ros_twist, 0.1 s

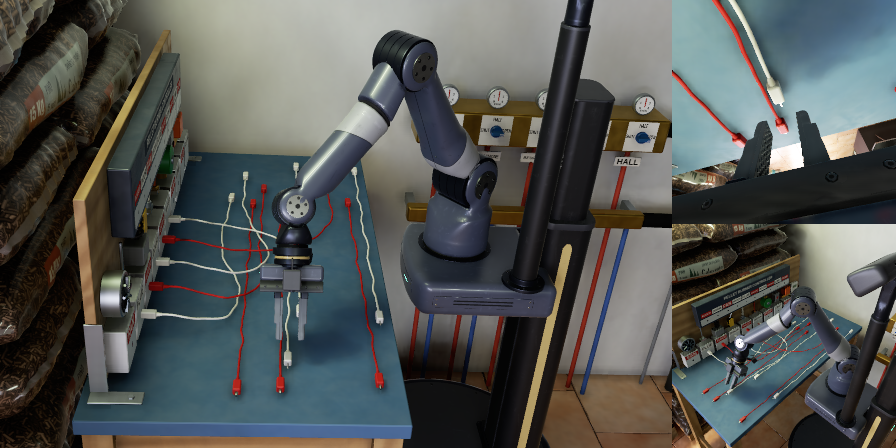R 429 404 61, -1 50 -87, -100 -1 1, 28. Base. Camera 448 1558 900, -7 -88 -47, -100 4 6

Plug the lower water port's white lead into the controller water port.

twist: {linear: {x: 0.012, y: -0.003, z: -0.117}, angular: {x: 0.07, y: -0.09, z: 0.09}}
gripper: {position: 0.022}
cmd_vel: {linear: {x: 0.000, y: 0.000}, angular: {z: 0.00}}
